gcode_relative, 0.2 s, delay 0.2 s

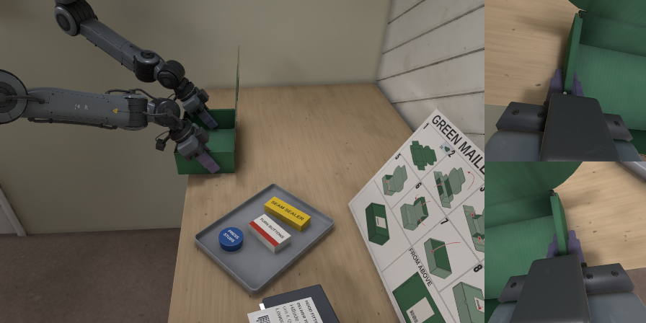R 475 -111 847, 55 -1 -84, -4 -100 -1, 14. L 464 129 846, 55 -2 -84, -4 -100 0, 14. Base. Camera 540 -924 1455, 1 80 -59, 100 -4 -3

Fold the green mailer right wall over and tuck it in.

T1 G91 G1 X-0.1 Y0.0 Z-2.2 A0.3 B0.1 C-0.1 S9.3
T2 G91 G1 X0.0 Y0.0 Z0.0 A0.0 B0.0 C0.0 S10.4
